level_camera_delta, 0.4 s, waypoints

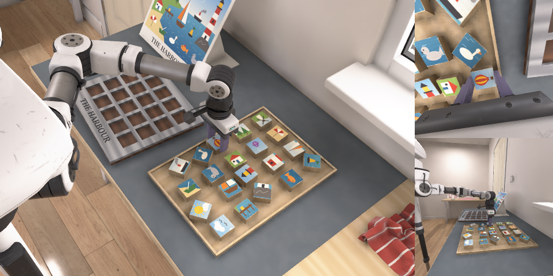R 52 952 791, 1 100 0, -60 1 80, 44. Base. Camera 982, 2 76 64, 100 -3 0

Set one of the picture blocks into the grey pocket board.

R498461503500498500490 B500500500
